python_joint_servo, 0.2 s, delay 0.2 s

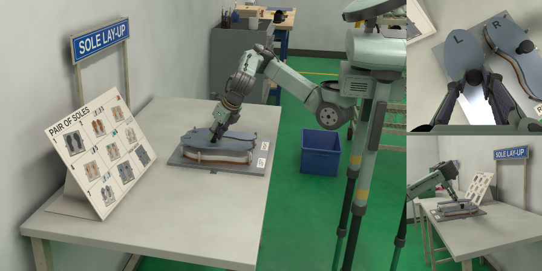R joints 26 115 -79 117 93 -103 -60, 644 194 107, 41 -23 -88, -48 -88 0, 30. Torso joints 595. Base. Camera 353 1550 712, 22 -89 -40, -97 -24 1
arm.servo_j([0.451, 2.003, -1.376, 2.048, 1.619, -1.799, -1.049])
arm.gripper.move(0.030)
torso.move(0.595)
base.move(0.000, 0.000, 0.000)

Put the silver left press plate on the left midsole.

arm.servo_j([0.452, 1.983, -1.397, 2.068, 1.593, -1.784, -1.040])
arm.gripper.move(0.019)
